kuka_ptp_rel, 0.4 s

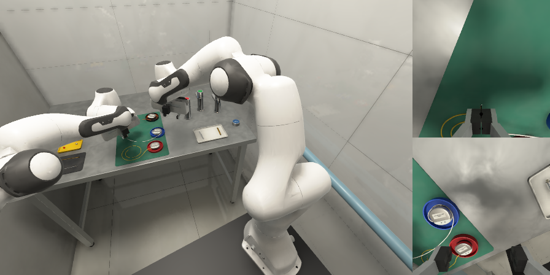R joints -5 31 18 96 -11 54 -119, 726 -237 135, 0 0 -100, -70 -72 0, 66. L joints 12 65 25 54 -25 63 -127, 782 21 48, 5 -2 -100, 32 -95 4, 1. Camera -90 -38 719, 66 -33 -67, -45 -89 0

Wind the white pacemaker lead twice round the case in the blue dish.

R: PTP_REL {A1 1.05, A2 -4.68, A3 -3.82, A4 5.22, A5 3.13, A6 -1.50, A7 21.07}
R: GRIP(69.4)
L: PTP_REL {A1 1.58, A2 3.44, A3 3.49, A4 -6.06, A5 -4.07, A6 -0.36, A7 -26.50}
L: GRIP(0.0)
